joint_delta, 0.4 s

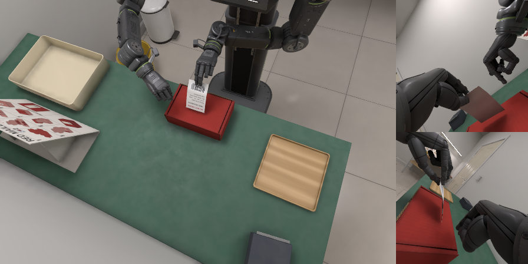R joints 6 48 -23 117 85 -47 -45, 424 -132 135, 17 37 -91, 37 83 41, 0, tips 17 37 68, 14 41 105, 5 37 62, -9 34 56, -19 33 50. L joints -12 4 -65 114 -94 -69 73, 349 -47 173, 80 9 -59, -59 -6 -81, 0, tips 13 -32 104, 20 -40 105, 4 -42 105, -8 -35 47, -18 -35 43. Torso joints 792. Base. Camera 734 192 869, -29 -22 -93, -40 91 -9

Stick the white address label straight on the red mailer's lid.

R499500500501500500500500t500500501i500500500m500500500r500500500l500500500 L542500519422475503582500t501490496i498505498m500504498r500500500l500500500 B500500500
